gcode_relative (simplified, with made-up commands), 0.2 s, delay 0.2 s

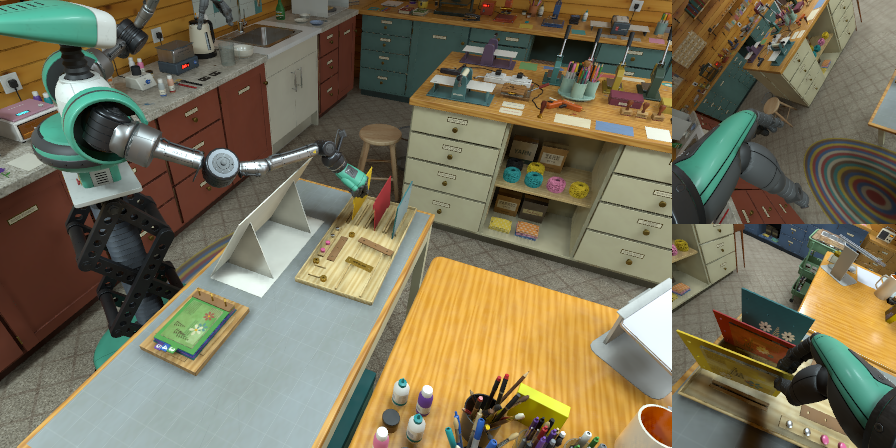R 692 -410 146, 23 25 -94, 54 -84 -9, 0, tips 15 40 123, 23 54 125, 6 55 124, -10 42 56, -22 41 51. L 508 226 583, 0 0 -100, -100 0 0, 96, tips 15 12 123, 21 -106 124, 4 -106 125, -13 -107 122, -28 -104 102. Base. Camera -81 -1397 977, 45 65 -61, 83 -56 1

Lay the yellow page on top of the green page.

T1 G91 G1 X0.3 Y0.1 Z41.2 A0.0 B0.0 C0.0 S0.0
T1 M100 (thumb) -0.9 -0.7 0.8
